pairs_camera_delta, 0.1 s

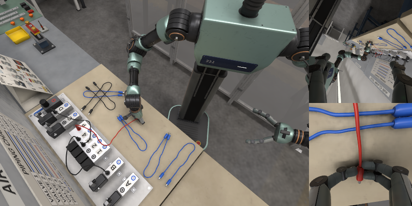R -103 98 1054, 2 46 89, -63 -69 37, 6, tips 0 -13 128, 12 10 129, -12 10 130. L 458 107 782, -84 -20 50, -31 94 -14, 126, tips 0 75 145, 12 -74 147, -12 -74 147. Base. Camera 1780, 2 -51 -86

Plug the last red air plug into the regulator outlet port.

R: position x=+5 y=-1 z=-18 rotation rx=-2.5 ry=-1.9 rz=-4.2 grip=-6 thumb thumb_x=+0 thumb_y=+16 thumb_z=-9 index index_x=+0 index_y=-13 index_z=-7 middle middle_x=+0 middle_y=-15 middle_z=-8 | L: position x=+0 y=+0 z=+0 | base forward=+0 left=+0 turn_left=+0.0
